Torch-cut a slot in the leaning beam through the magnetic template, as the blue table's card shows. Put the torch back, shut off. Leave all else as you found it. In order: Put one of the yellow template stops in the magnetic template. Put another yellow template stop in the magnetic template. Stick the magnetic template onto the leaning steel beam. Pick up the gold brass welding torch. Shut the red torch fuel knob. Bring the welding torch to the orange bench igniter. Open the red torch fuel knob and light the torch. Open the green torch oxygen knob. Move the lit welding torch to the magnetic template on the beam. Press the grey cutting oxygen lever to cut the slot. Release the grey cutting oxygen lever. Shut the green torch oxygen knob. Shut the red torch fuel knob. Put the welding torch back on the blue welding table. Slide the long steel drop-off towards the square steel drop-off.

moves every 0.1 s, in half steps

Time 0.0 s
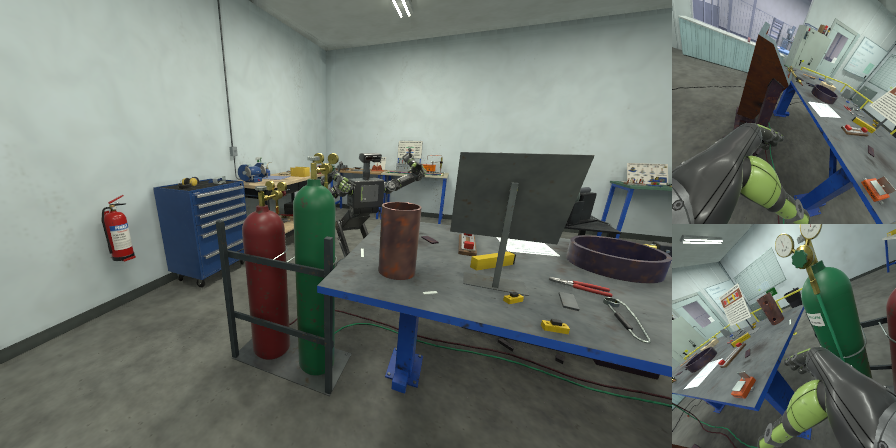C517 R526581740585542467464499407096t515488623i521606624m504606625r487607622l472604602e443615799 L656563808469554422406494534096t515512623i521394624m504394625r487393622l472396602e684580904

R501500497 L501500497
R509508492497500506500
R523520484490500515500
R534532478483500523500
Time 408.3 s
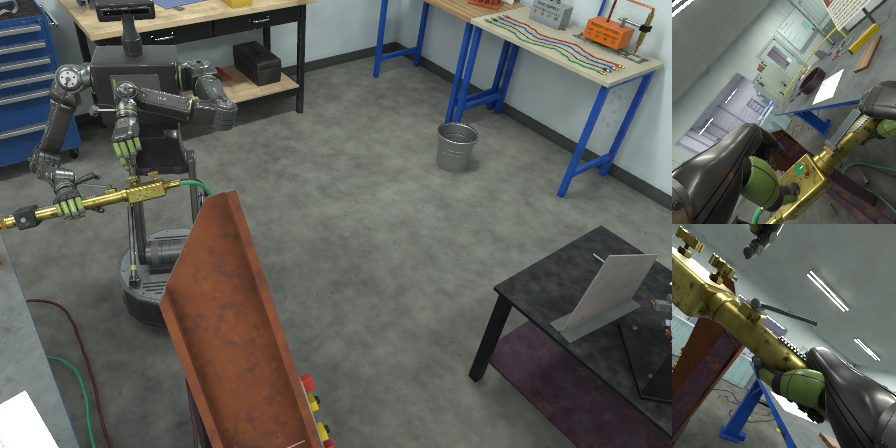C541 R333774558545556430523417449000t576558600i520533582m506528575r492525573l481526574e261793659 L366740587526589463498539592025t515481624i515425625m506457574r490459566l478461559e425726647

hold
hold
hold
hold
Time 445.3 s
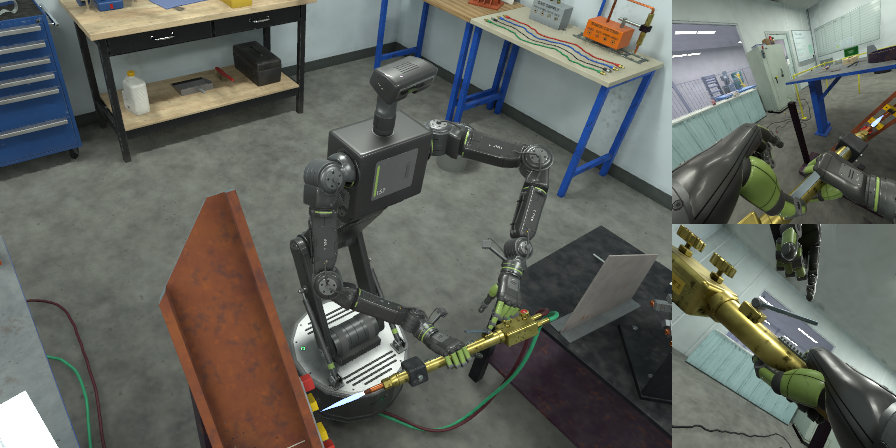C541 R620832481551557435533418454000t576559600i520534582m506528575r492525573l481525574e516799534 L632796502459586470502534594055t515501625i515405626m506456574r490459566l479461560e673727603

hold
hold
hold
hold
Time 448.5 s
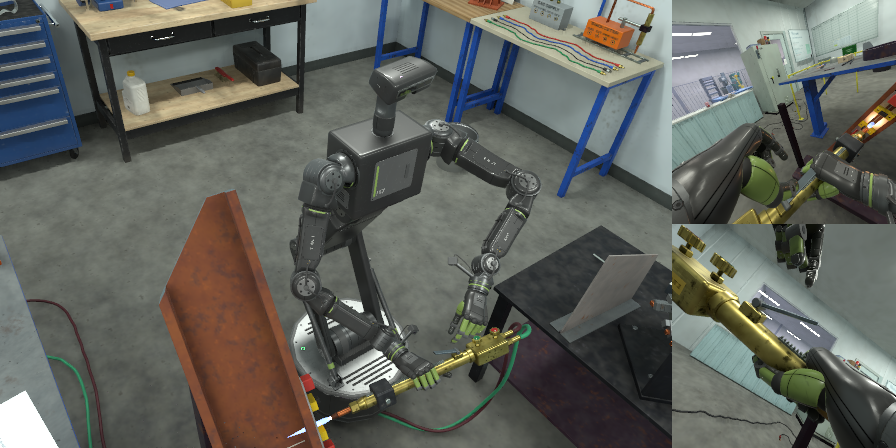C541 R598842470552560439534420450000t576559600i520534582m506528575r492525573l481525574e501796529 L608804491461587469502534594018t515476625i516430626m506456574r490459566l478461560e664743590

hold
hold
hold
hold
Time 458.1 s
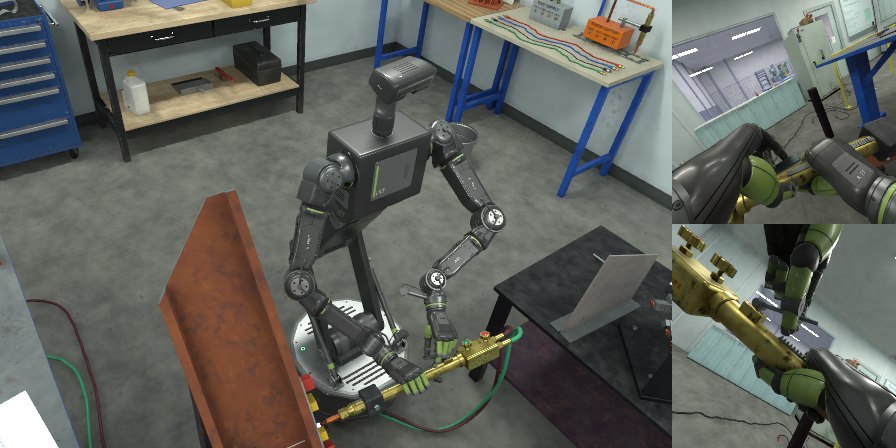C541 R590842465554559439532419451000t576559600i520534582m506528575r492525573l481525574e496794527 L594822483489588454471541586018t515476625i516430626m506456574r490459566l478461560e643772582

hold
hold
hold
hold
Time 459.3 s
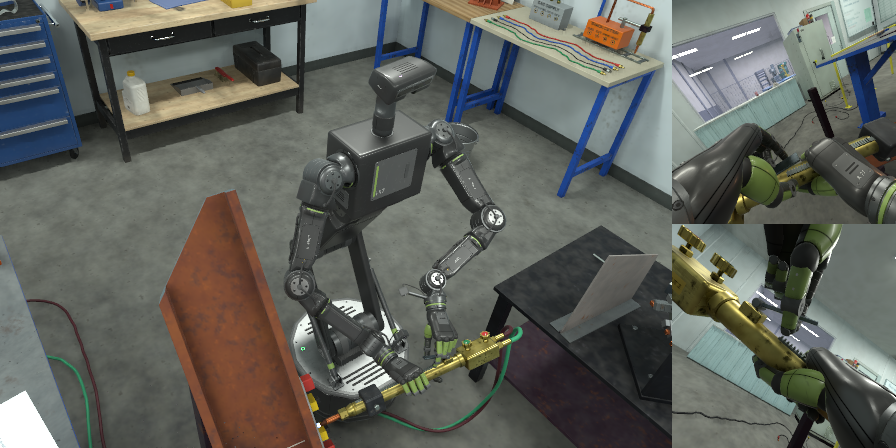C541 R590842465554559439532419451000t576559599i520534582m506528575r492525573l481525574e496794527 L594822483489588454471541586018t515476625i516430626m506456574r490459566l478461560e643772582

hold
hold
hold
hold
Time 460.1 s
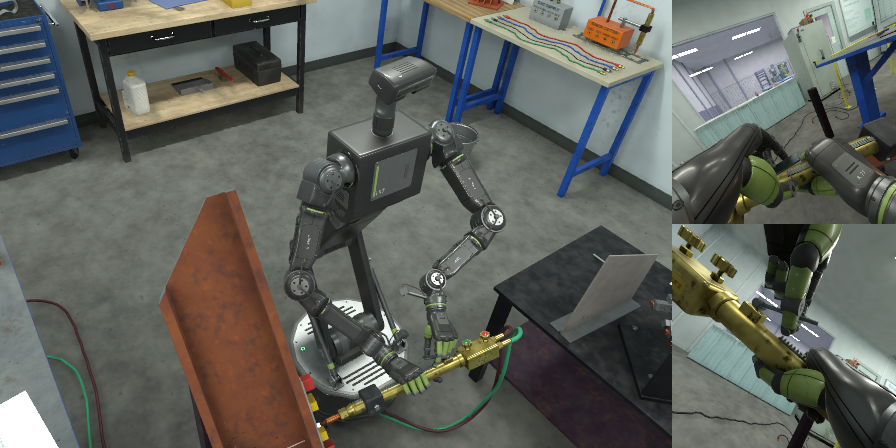C541 R590842465554559439532419451000t576559600i520534582m506528575r492525573l481525574e496794527 L594822483489588454471541586018t515476625i516430626m506456574r490459566l478461560e643772582

hold
hold
hold
hold
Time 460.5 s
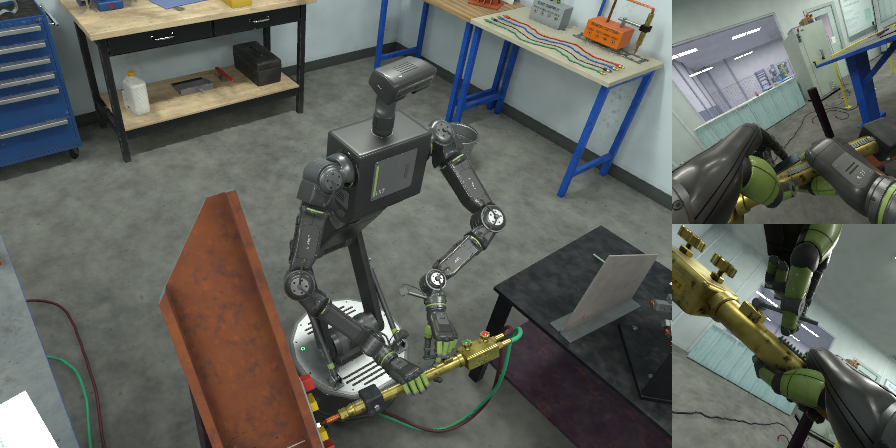C541 R590842465554559439532419451000t576559599i520534582m506528575r492525573l481525574e496794527 L594822483489588454471541586018t515476625i516430626m506456574r490459566l478461560e643772582

hold
hold
hold
hold
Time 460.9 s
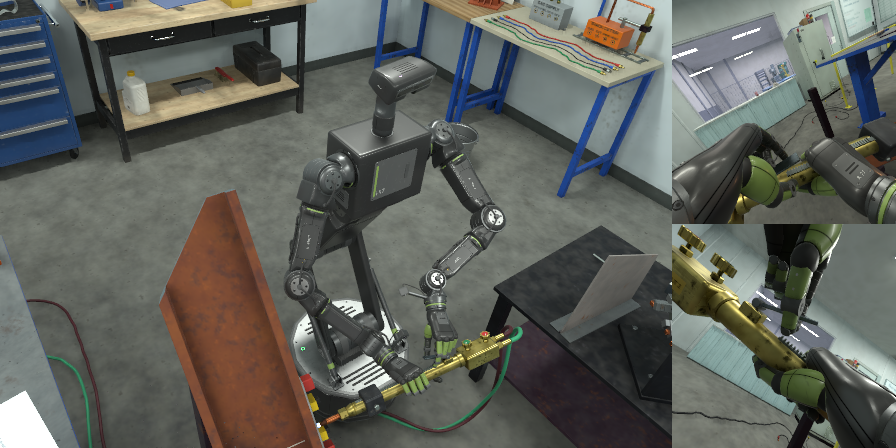C541 R590842465554559439532419451000t576559600i520534582m506528575r492525573l481525574e496794527 L594822483489588454471541586018t515476625i516430626m506456574r490459566l478461560e643772582

hold
hold
hold
hold
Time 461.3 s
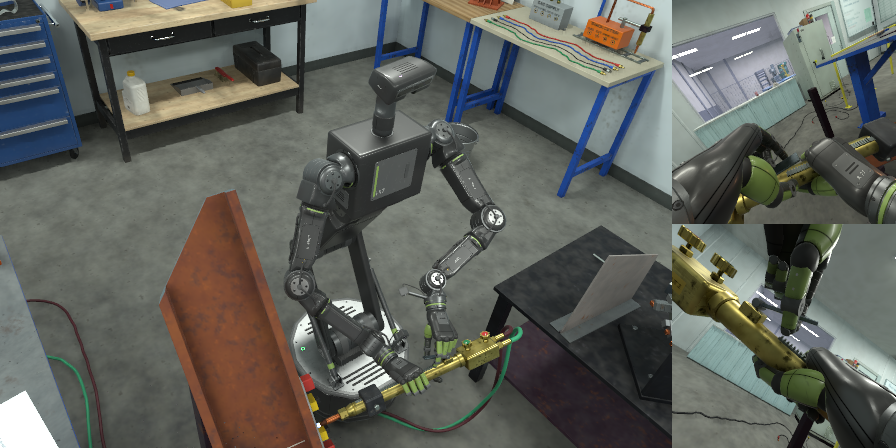C541 R590842465554559439532419451000t576559600i520534582m506528575r492525573l481525574e496794527 L594822483489588454471541586018t515476625i516430626m506456574r490459566l478461560e643772582

hold
hold
hold
hold
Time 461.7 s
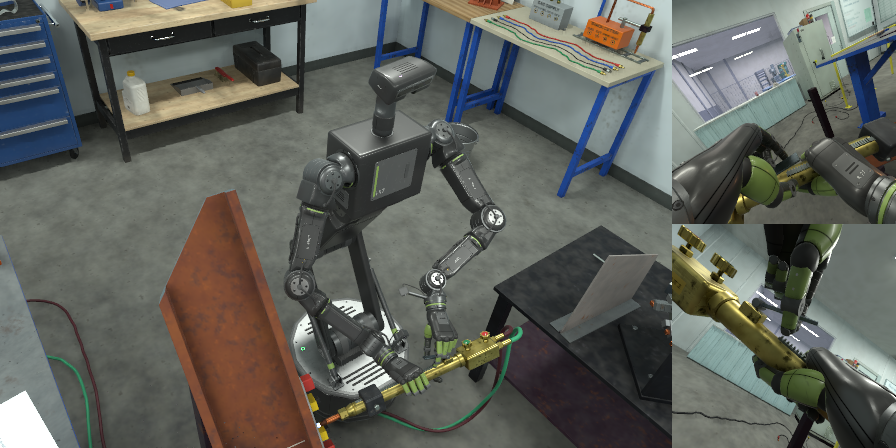C541 R590842465554559439532419451000t576559600i520534582m506528575r492525573l481525574e496794527 L594822483489588454471541586018t515476625i516430626m506456574r490459566l478461560e643772582

hold
hold
hold
hold
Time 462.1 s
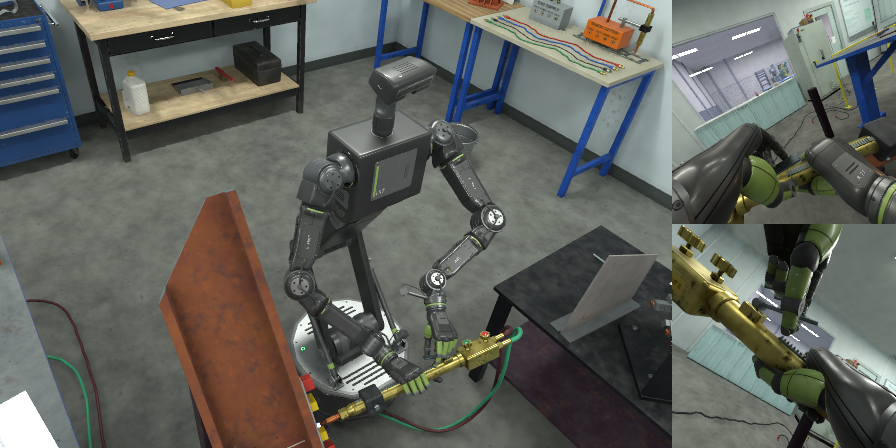C541 R590842465554559439532419451000t576559600i520534582m506528575r492525573l481525574e496794527 L594822483489588454471541586018t515476625i516430626m506456574r490459566l478461560e643772582

hold
hold
hold
hold
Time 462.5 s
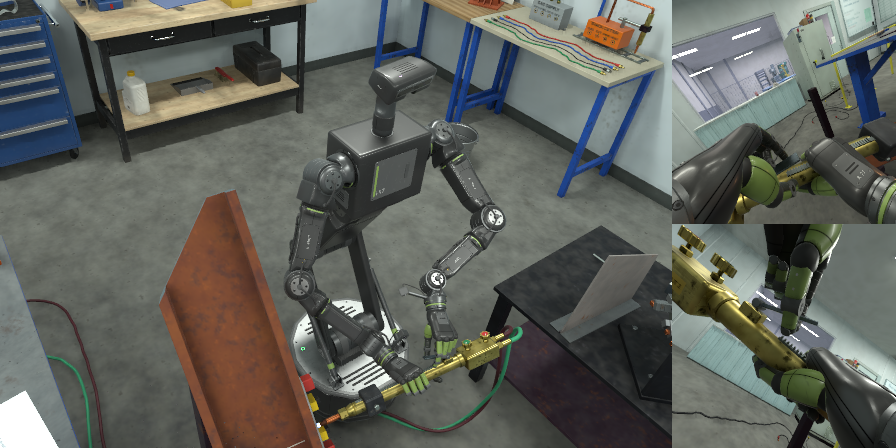C541 R590842465554559439532419451000t576559599i520534582m506528575r492525573l481525574e496794527 L594822483489588454471541586018t515476625i516430626m506456574r490459566l478461560e643772582

hold
hold
hold
hold
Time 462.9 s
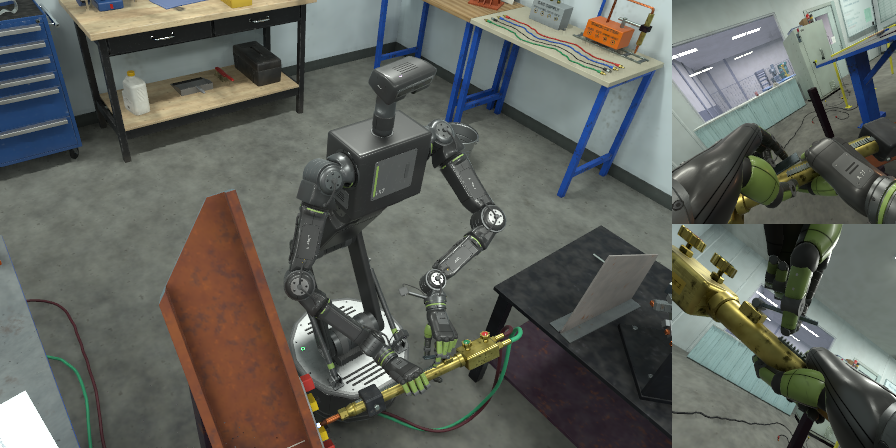C541 R590842465554559439532419451000t576559600i520534582m506528575r492525573l481525574e496794527 L594822483489588454471541586018t515476625i516430626m506456574r490459566l478461560e643772582

hold
hold
hold
hold
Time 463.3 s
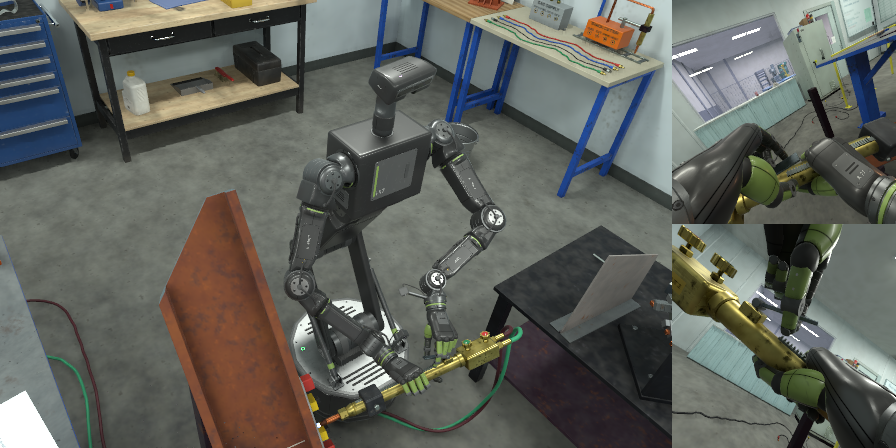C541 R590842465554559439532419451000t576559600i520534582m506528575r492525573l481525574e496794527 L594822483489588454471541586018t515476625i516430626m506456574r490459566l478461560e643772582

hold
hold
hold
hold
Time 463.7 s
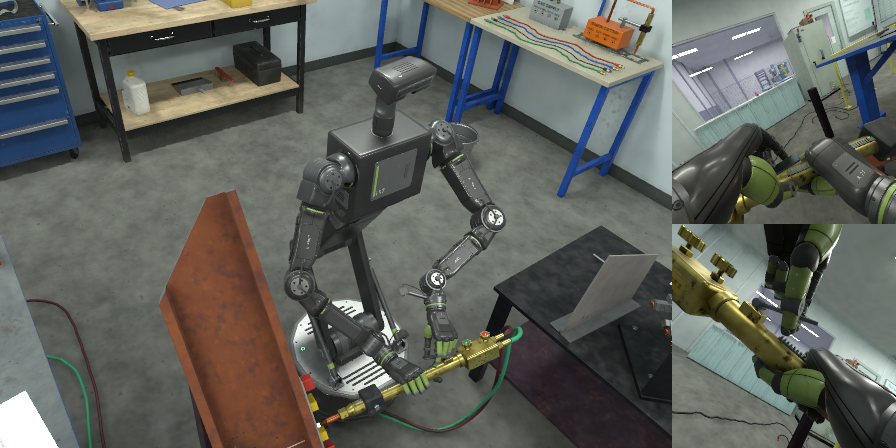C541 R590842465554559439532419451000t576559599i520534582m506528575r492525573l481525574e496794527 L594822483489588454471541586018t515476625i516430626m506456574r490459566l478461560e643772582

hold
hold
hold
hold
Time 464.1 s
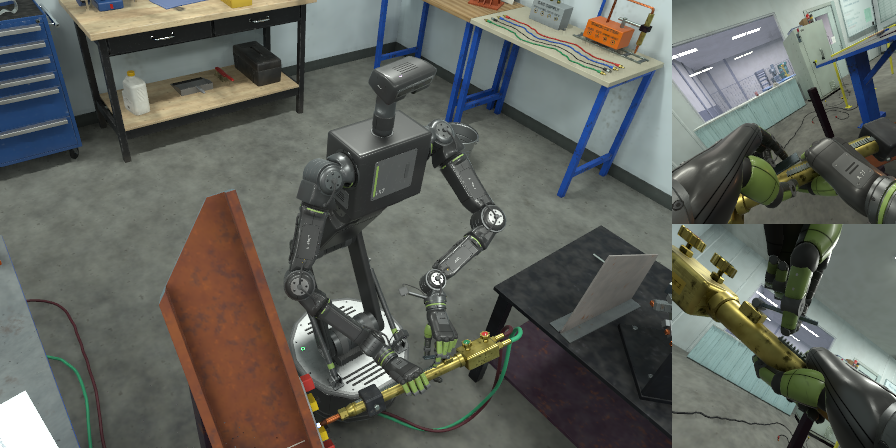C541 R590842465554559439532419451000t576559600i520534582m506528575r492525573l481525574e496794527 L594822483489588454471541586018t515476625i516430626m506456574r490459566l478461560e643772582

hold
hold
hold
hold
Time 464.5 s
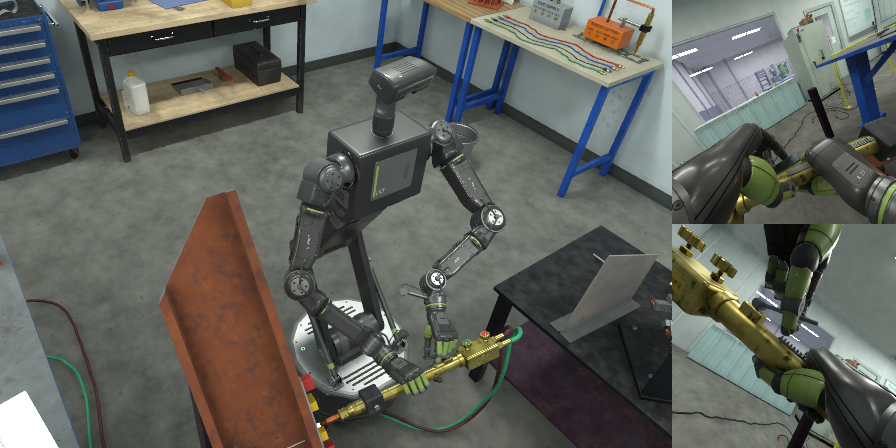C541 R590842465554559439532419451000t576559600i520534582m506528575r492525573l481525574e496794527 L594822483489588454471541586018t515476625i516430626m506456574r490459566l478461560e643772582

hold
hold
hold
hold
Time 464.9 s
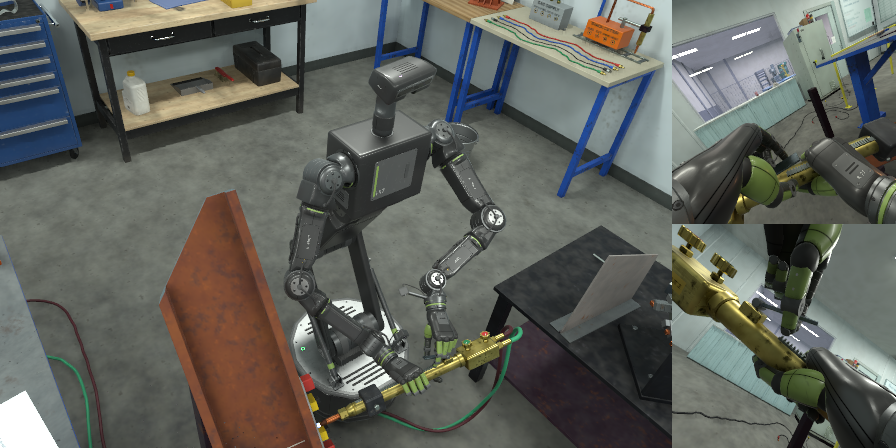C541 R590842465554559439532419451000t576559600i520534582m506528575r492525573l481525574e496794527 L594822483489588454471541586018t515476625i516430626m506456574r490459566l478461560e643772582

hold
hold
hold
hold
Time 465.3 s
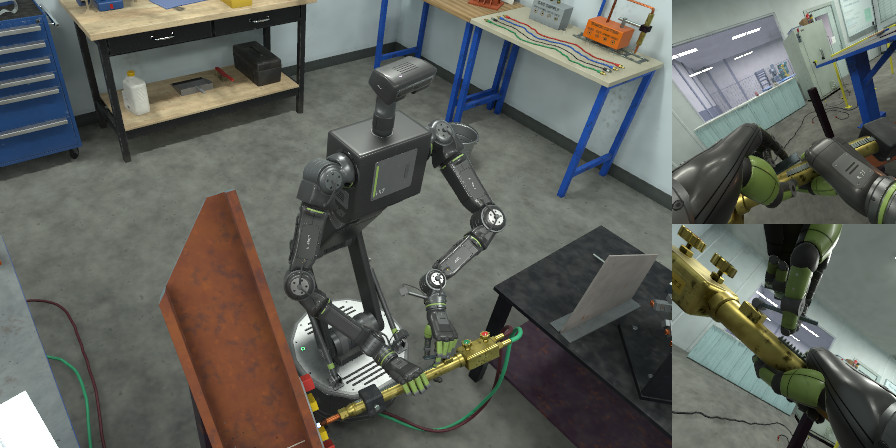C541 R590842465554559439532419451000t576559600i520534582m506528575r492525573l481525574e496794527 L594822483489588454471541586018t515476625i516430626m506456574r490459566l478461560e643772582

hold
hold
hold
hold
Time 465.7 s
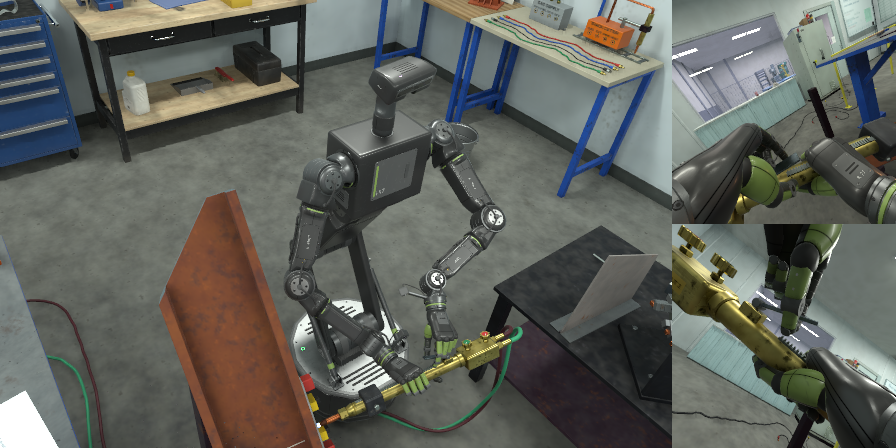C541 R590842465554559439532419451000t576559600i520534582m506528575r492525573l481525574e496794527 L594822483489588454471541586018t515476625i516430626m506456574r490459566l478461560e643772582

hold
hold
hold
hold
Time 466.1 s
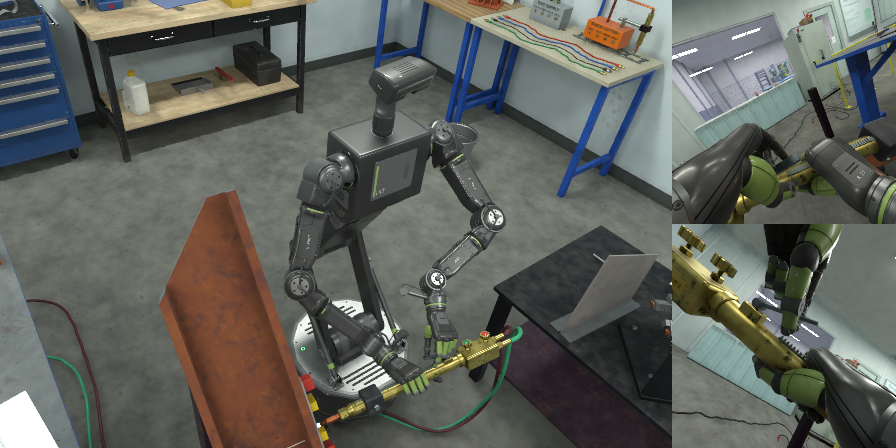C541 R590842465554559439532419451000t576559599i520534582m506528575r492525573l481525574e496794527 L594822483489588454471541586018t515476625i516430626m506456574r490459566l478461560e643772582

hold
hold
hold
hold
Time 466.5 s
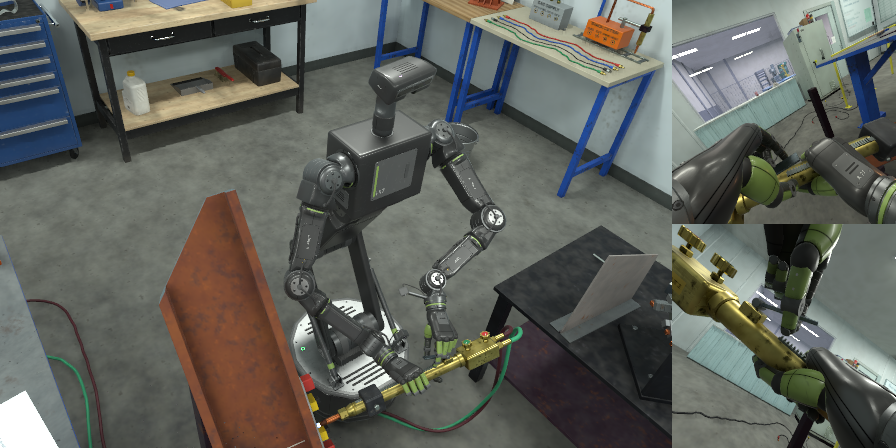C541 R590842465554559439532419451000t576559600i520534582m506528575r492525573l481525574e496794527 L594822483489588454471541586018t515476625i516430626m506456574r490459566l478461560e643772582

hold
hold
hold
hold
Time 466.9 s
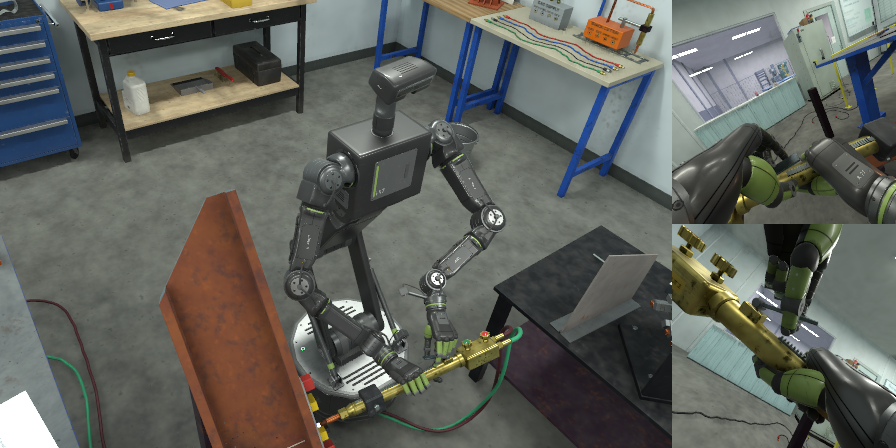C541 R590842465554559439532419451000t576559600i520534582m506528575r492525573l481525574e496794527 L594822483489588454471541586018t515476625i516430626m506456574r490459566l478461560e643772582

hold
hold
hold
hold
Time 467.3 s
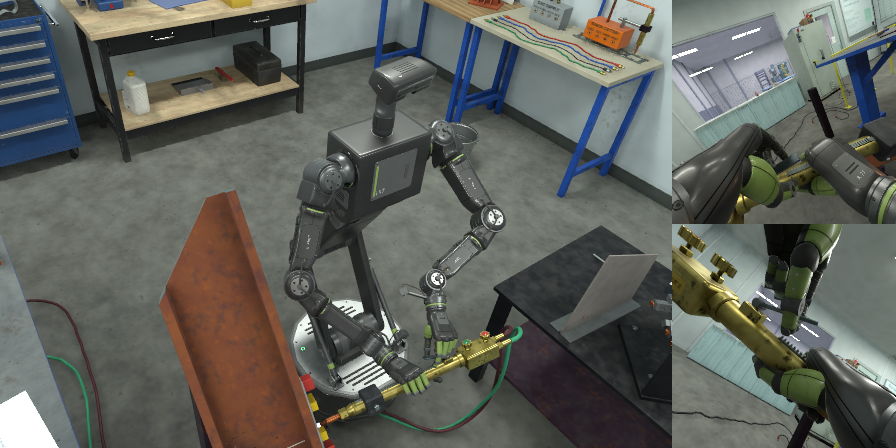C541 R590842465554559439532419451000t576559600i520534582m506528575r492525573l481525574e496794527 L594822483489588454471541586018t515476625i516430626m506456574r490459566l478461560e643772582

hold
hold
hold
hold
